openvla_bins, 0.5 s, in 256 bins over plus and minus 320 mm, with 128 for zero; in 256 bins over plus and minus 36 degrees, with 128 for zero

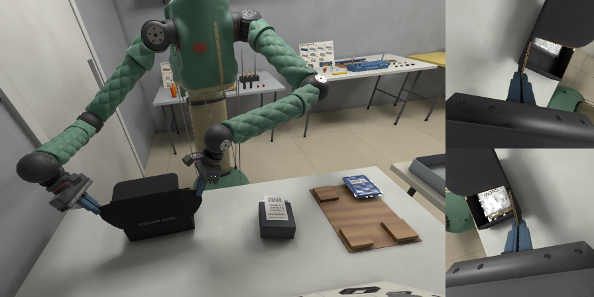R -417 203 666, 51 72 47, -4 57 -82, 2. L -83 148 697, -33 86 39, -37 -50 78, 2. Base. Camera 709, -8 -81 -58

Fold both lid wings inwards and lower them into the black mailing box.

129 123 137 121 190 164 0 123 123 137 109 70 89 1 128 128 128
